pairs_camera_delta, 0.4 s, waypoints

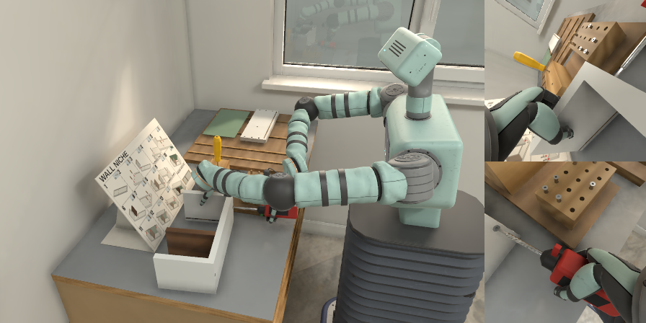R 95 196 1341, -42 89 -16, 12 23 97, 11, tips 9 25 105, 23 54 101, 4 43 92. L -124 132 1365, -22 81 55, -8 55 -83, 11, tips 2 -23 103, 19 -46 105, 5 -47 106. Base. Camera 912, -2 -85 -52

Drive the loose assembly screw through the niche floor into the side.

R: position x=+23 y=-12 z=-10 rotation rx=-2.7 ry=-0.5 rz=-0.3 grip=-11 thumb thumb_x=+10 thumb_y=+33 thumb_z=-12 index index_x=-5 index_y=-18 index_z=-7 middle middle_x=+1 middle_y=-14 middle_z=-10 | L: position x=+3 y=-1 z=+0 rotation rx=-0.4 ry=+0.4 rz=+0.2 grip=-11 thumb thumb_x=+15 thumb_y=-42 thumb_z=-24 index index_x=-4 index_y=+20 index_z=-11 middle middle_x=-1 middle_y=+23 middle_z=-15 | base forward=+0 left=+0 turn_left=+0.0
